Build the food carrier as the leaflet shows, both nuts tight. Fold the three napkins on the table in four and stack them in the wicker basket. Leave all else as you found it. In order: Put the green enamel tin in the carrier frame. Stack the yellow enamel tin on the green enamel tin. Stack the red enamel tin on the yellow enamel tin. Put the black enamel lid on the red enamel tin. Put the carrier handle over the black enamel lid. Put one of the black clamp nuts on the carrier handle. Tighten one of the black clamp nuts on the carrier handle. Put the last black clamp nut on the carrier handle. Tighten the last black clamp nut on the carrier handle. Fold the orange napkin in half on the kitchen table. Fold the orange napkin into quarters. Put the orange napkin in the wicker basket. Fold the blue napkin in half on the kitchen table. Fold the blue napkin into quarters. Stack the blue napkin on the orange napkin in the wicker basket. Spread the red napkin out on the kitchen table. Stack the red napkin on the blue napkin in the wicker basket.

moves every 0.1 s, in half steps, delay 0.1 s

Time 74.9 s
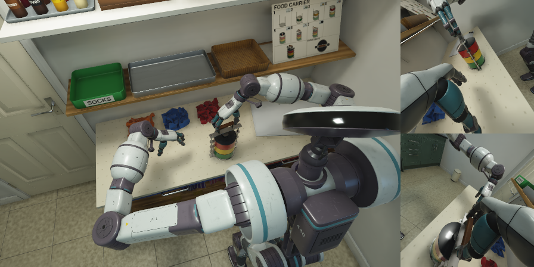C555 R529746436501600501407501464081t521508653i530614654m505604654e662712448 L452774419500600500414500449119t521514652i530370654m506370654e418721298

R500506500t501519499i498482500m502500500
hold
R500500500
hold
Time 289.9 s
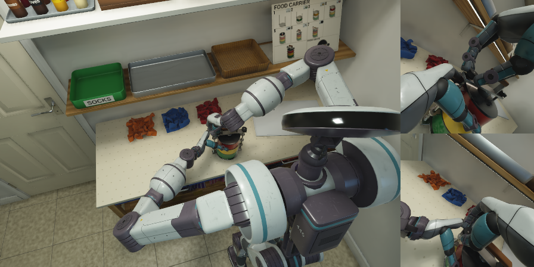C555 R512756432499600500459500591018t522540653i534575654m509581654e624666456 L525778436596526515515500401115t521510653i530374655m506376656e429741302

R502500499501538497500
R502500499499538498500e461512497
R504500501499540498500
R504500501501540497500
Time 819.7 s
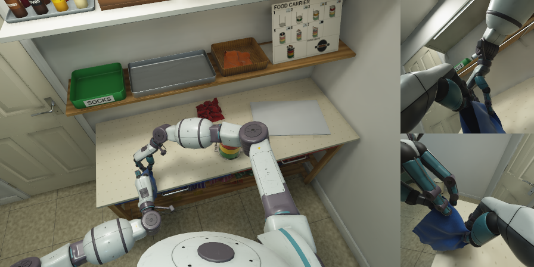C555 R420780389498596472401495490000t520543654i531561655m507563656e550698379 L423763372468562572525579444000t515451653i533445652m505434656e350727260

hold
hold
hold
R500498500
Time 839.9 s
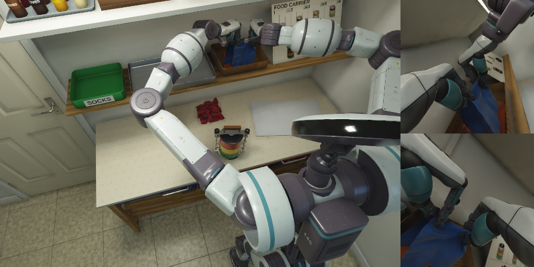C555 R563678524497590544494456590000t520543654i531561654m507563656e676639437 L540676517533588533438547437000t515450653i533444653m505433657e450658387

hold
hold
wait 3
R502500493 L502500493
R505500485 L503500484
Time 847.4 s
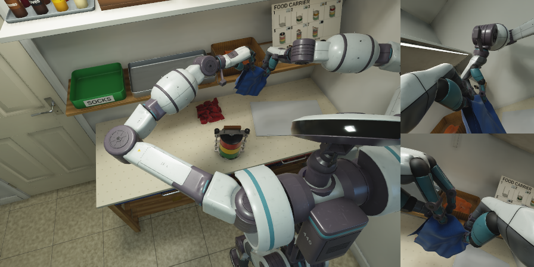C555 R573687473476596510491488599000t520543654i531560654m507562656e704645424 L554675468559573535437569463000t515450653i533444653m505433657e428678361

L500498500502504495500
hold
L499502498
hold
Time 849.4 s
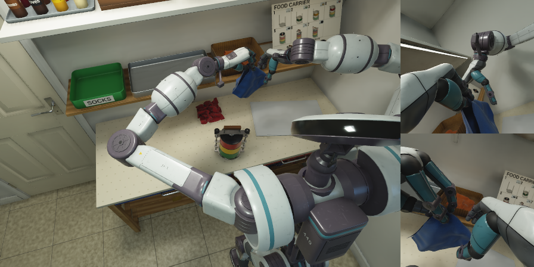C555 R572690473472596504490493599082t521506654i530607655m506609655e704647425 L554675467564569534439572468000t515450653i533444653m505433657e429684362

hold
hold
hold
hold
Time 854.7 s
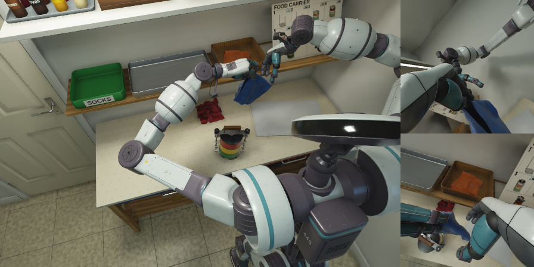C555 R577689466481590461488537592083t521507653i530609654m506610655e700645427 L556682461569563537432573502000t515450653i533444653m505433657e433703363

hold
hold
hold
hold
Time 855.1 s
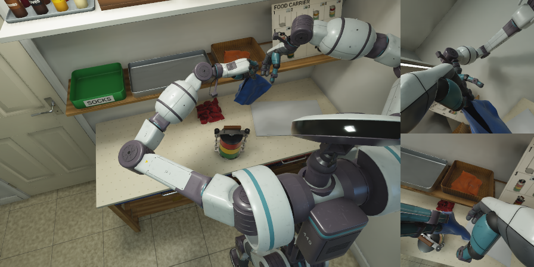C555 R577689466481590461488537592083t521507653i530609654m506610655e700645427 L556682461569563537432573502000t515450653i533444653m505433657e433703363

hold
hold
hold
hold
hold
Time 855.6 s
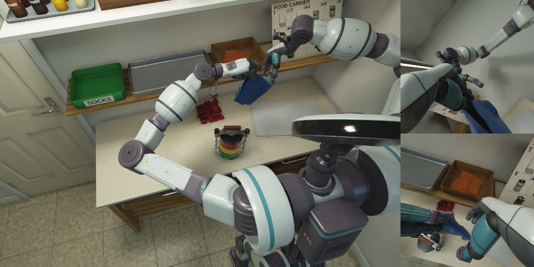C555 R577689466481590461488537592083t521507653i530609654m506610655e700645427 L556682461569563537432573502000t515450653i533444653m505433657e433703363

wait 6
R501502504497500499500t500503500i500498500m500499499
R503504509493502498500t500506500i500495500m500495499
R505506513489504498500t500507500i500494500m500495500
R505506515485504499500t500506500i500494500m500495500
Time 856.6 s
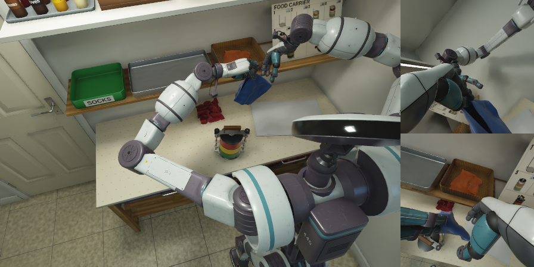C555 R577689467481589458489540591076t521510653i530606654m506607654e699645427 L556682461569563537432573502000t515450653i533444653m505433657e433703363

R505508515484504497500t500505500i500494500m500495500e491498505
R507508512484504497500m500495500
R503508509484504497500i500498500m500499500
R503512509484504497500t500508500i500495500m500498500
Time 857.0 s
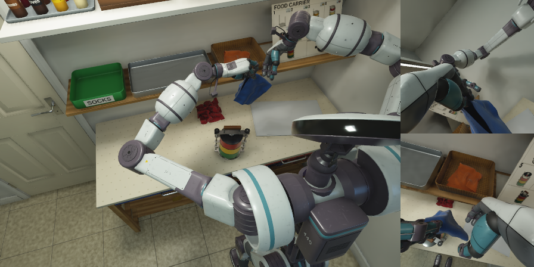C555 R578691470481584449492551586064t522516653i530600654m506601654e697645429 L556682461569563537432573502000t515450653i533444653m505433657e433703363

R503512508484504497500t500500501i500499500m500500501
R502512506484504497500t500504500i500496500m500497500
R501512504486504497500t500497500i500502500m500499500
R501512502489504498500
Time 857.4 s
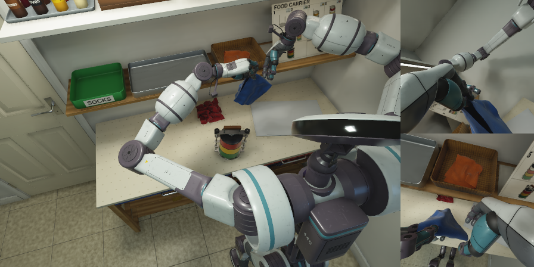C555 R579693471481577439496561579059t522519653i530597654m506599655e694647431 L556682461568563537432573502000t515450653i533444653m505433657e433703363

R499514496
R497516491
R498516488
R497514486
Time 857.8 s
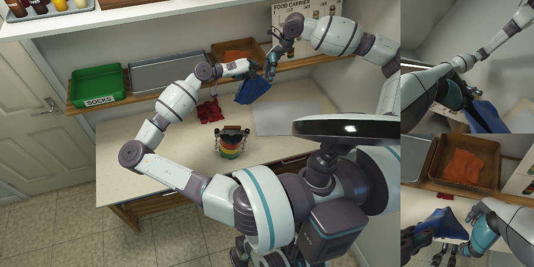C555 R578696470481575437498564577062t521517653i530599654m506599654e693649432 L556682461569563537432573502000t515450653i533444653m505433657e433703363

R495512487
R495512487
R497510491
R497506492
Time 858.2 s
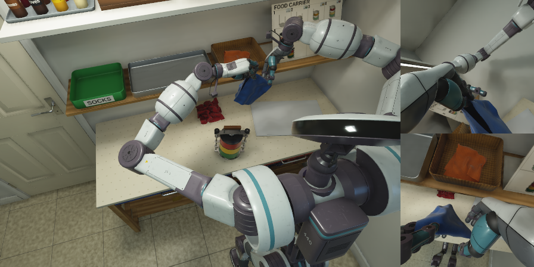C555 R578699467481575437498564577062t521517653i530599654m506599654e694650432 L556682461569563537432573502000t515450653i533444653m505433657e433703363

R499502496
hold
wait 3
R499504498
R499508496t500502500i500498500m500498500
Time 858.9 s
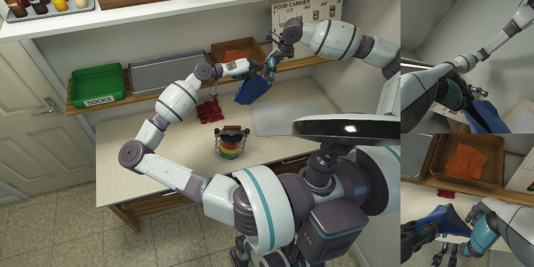C555 R577699466481575437498564577062t521517653i530599654m506599654e694650432 L556682461569563537432573502000t515450653i533444653m505433657e433703363

R499506496t500505500i500495500m500495500
Re501492497
Rt500505500i500495500m500495500
Rt500504500i500495500m500495500
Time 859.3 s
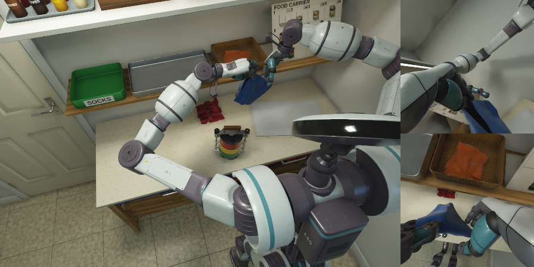C555 R577700466481575437498564577055t522520653i530595654m506595654e694650432 L556682461569563537432573502000t515450653i533444653m505433657e433703363

Ri500495500m500495500
Rt500503500i500495500m500495500
Rt500504500i500495500m500495500
Ri500495500m500495500
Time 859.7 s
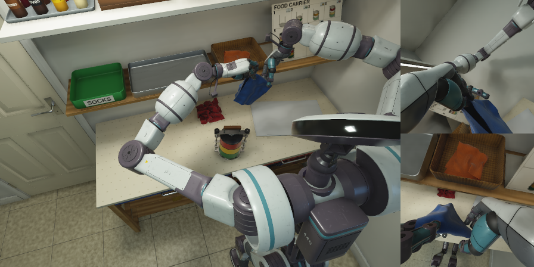C555 R577700466481575437498564577046t522524653i530590654m506590654e694650432 L556682461569563537432573502000t515450653i533444653m505433657e433703363

Rt500504500i500495500m500495500
Rt500504500i500495500m500495500
Rt500504500i500495500m500495500
Rt499504500i500495500m500495500
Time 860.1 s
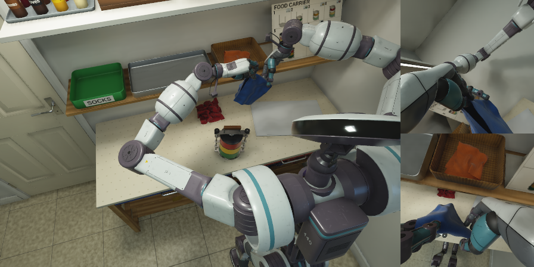C555 R577700466481575437498564577035t522529653i530583654m506583654e694650432 L556682461569563537432573502000t515450653i533444653m505433657e433703363

Rt499504500i500495500m500495500
Rt500505500i500495500m500495500
Rt500505500i500495500m500495500
Rt500505500i500495500m500495500
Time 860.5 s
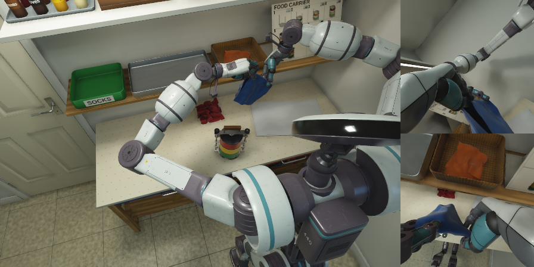C555 R577700466481575437498564577025t521533653i530578655m506578654e694650432 L556682461569563537432573502000t515450653i533444653m505433657e433703363

Rt500505500i500495500m500495500
Rt500505500i500495500m500495500
Rt500505500i500495500m500495500
Rt500505500i500495500m500495500
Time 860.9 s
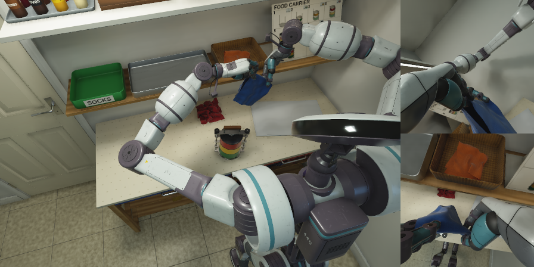C555 R577700466481575437498564577012t522539653i530571655m506571655e694650432 L556682461569563537432573502000t515450653i533444653m505433657e433703363

Rt500505500i500494500m500495500
Rt500505500i500494500m500495500
Rt500506500i500493499m500494500
Rt500507499m500494499
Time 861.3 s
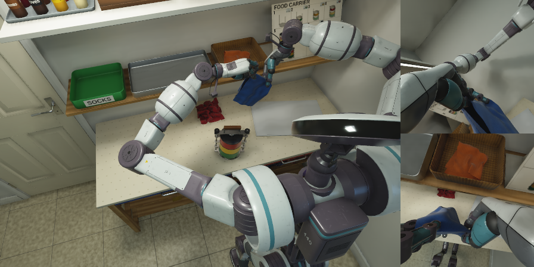C555 R577700466481575437498564577003t521543654i530566656m506566655e694650432 L556682461569563537432573502000t515450653i533444653m505433657e433703363

Rt500504499m500498499
Rt501515495i499489496m500495497
Rt502524492i499483494m501493496
Rt503531488i498479491m501490495
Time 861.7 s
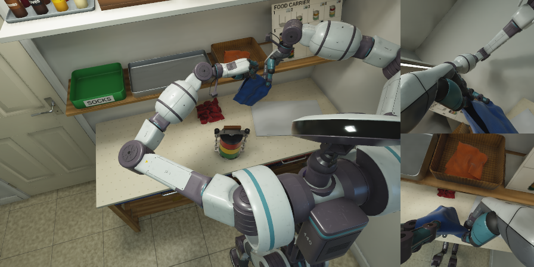C555 R577700466481575437498564577000t521543654i530564655m505564655e694650432 L556682461569563537432573502000t515450653i533444653m505433657e433703363

hold
hold
Ri495484493
hold
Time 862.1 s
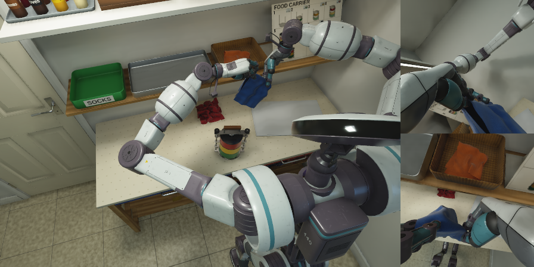C555 R577700466481575437498564577000t522542655i534559654m505565656e694650432 L556682461569563537432573502000t515450653i533444653m505433657e433703363

hold
Ri502483492
hold
hold
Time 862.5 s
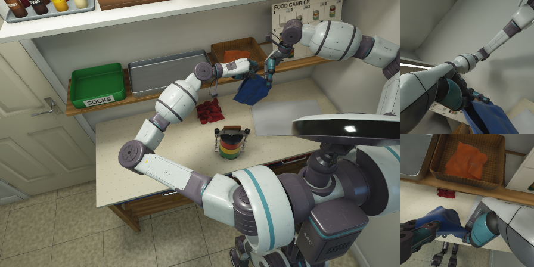C555 R577700466481575437498564577000t519542654i526561654m505564655e694650432 L556682461569563537432573502000t515450653i533444653m505433657e433703363

hold
hold
hold
hold
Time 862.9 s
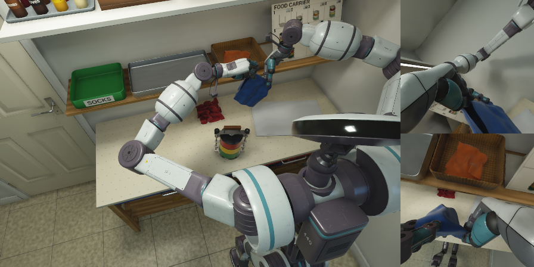C555 R577700466481575437498564577000t520542654i530560654m505564656e694650432 L556682461569563537432573502000t515450653i533444653m505433657e433703363

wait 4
R502498499504500499500 L500500500500498500500
R502494499508500499500 L500500500498494501500
R502490499516498498500 L500498500494492502500e489474493
R504486501520498497500 L500498500492490503500
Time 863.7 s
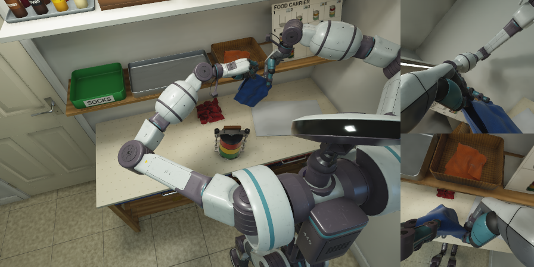C555 R577700466481576438498562578000t520542654i530560654m505564656e694649431 L556682461568563537432573501000t515450653i533444653m505433657e432702362

R504486501523498498500 L498498501492490503500
R504486501523498498500 L498500501492490503500
R503488501523498498500 L501498502492490503500
R503486501523498498500 L499498503492488503500
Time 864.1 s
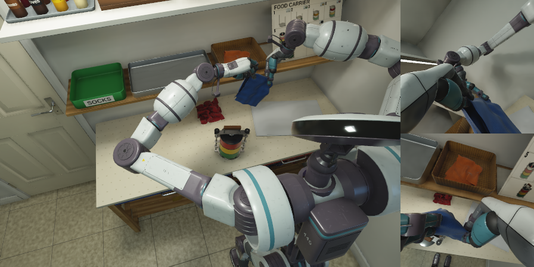C555 R578697467483586452497549587000t520542654i530560654m505564656e697646429 L555682461564566539431572491000t515450653i533444653m505433657e430696361

R503486501523498498500 L499498503492488503500
R502486499522498496500 L499498503492490503500
R502488499522498496500 L501498502492490503500
R501486502523498498500e507484489 L499498503492488503500e491452493
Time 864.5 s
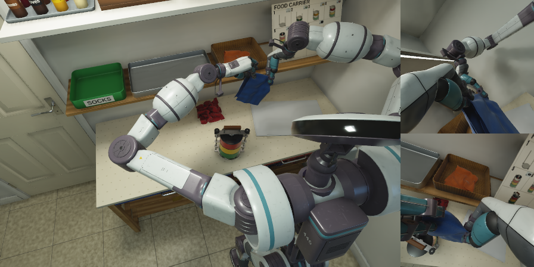C555 R579695467486593466497534594000t520542654i530560654m505564656e699644427 L555682462560570539431570481000t515450653i533444653m505433657e428689360

R501486502523498498500e507482489 L497498503492488503500
R501486502522498496500 L497496503493490505500
R501488502522498496500 L499498503491490505500
R499488503522500496500 L499496504491488505500
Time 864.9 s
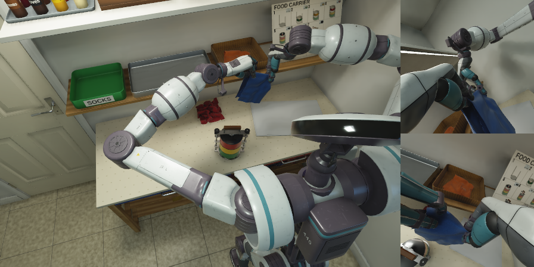C555 R579692469488598482496518598000t520542654i530560654m505564656e700641425 L555681462555573540431567472000t515450653i533444653m505433657e427680358

R499488503522500496500 L499498504491488505500
R499486503522500496500 L498496505491488505500e502438495
R499488503522500496500 L498498505491488505500
R499488503524500496500 L498496505493488505500
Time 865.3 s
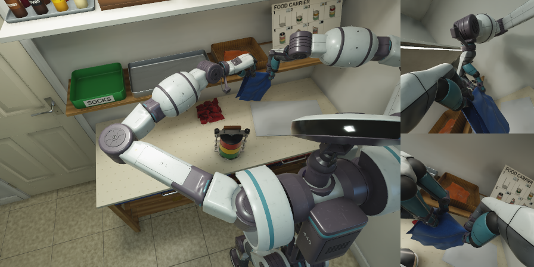C555 R579689470490600498496502600000t520542654i530560654m505564655e700639425 L555681463550578539432563462000t515450653i533444653m505433657e427669358

R499492503522500496500 L498500505492488507500
R499488504522500496500 L496496508492488507500
R499486504522500496500 L497494510491490505500e511446500
R499488504524500496500 L496498508491490505500e511450500
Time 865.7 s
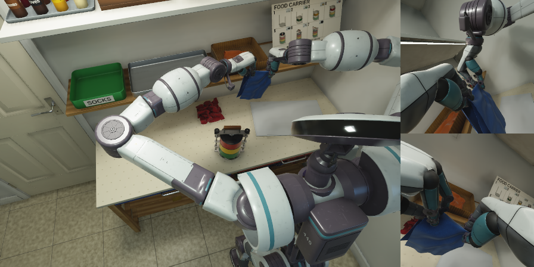C555 R579687471493599514496485599000t520542654i530560654m505564655e699637424 L554681465543582538433558453000t515450653i533444653m505433657e428657357

R498488505525500498500 L496496508491488505500
R498488505522500496500e496494501 L496496508491488505500
R498488505522500496500e496488499 L496494508492488507500
R498488505522500496500 L495496508492488507500
